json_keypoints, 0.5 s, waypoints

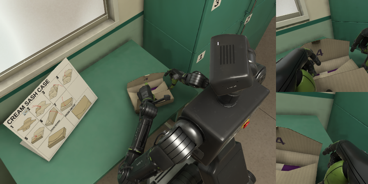R 392 -171 858, 34 33 -88, 81 -59 9, 56, tips 16 -2 125, 15 96 126, 6 44 75, -10 40 66, -21 39 59. L 391 -43 876, 13 -53 -84, -92 26 -30, 42, tips 17 -7 115, 15 -84 116, 6 -44 74, -10 -42 67, -21 -40 60. Base. Camera -113 535 2028, 41 -38 -83, -69 -72 0
{"right": {"points": [351.7, -210.7, 963.8, 361.3, -149.1, 854.3, 422.8, -193.8, 861.2], "thumb": [15.7, -1.5, 125.1], "index": [15.2, 96.2, 125.6], "middle": [6.2, 43.5, 74.6], "ring": [-9.6, 40.0, 66.3], "little": [-21.2, 39.2, 59.3]}, "left": {"points": [375.9, 19.9, 976.5, 363.0, -35.1, 866.2, 419.7, -51.4, 885.1], "thumb": [17.1, -6.9, 115.3], "index": [15.4, -84.0, 116.1], "middle": [6.2, -43.7, 74.4], "ring": [-9.7, -41.7, 67.2], "little": [-20.6, -40.2, 59.9]}, "base": [0.0, 0.0, 0.000]}

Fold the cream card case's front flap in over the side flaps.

{"right": {"points": [352.1, -210.3, 961.6, 360.4, -148.4, 851.8, 424.3, -194.7, 859.1], "thumb": [11.9, -4.1, 124.1], "index": [15.3, 95.5, 125.6], "middle": [6.2, 43.2, 74.1], "ring": [-9.6, 40.0, 66.4], "little": [-20.8, 39.3, 59.1]}, "left": {"points": [374.4, 21.9, 960.8, 364.3, -34.8, 851.5, 417.9, -48.9, 869.4], "thumb": [12.6, -10.4, 115.0], "index": [15.4, -84.1, 116.1], "middle": [6.2, -43.4, 74.2], "ring": [-10.4, -40.0, 66.1], "little": [-21.6, -38.2, 59.9]}, "base": [0.1, 0.1, 0.000]}
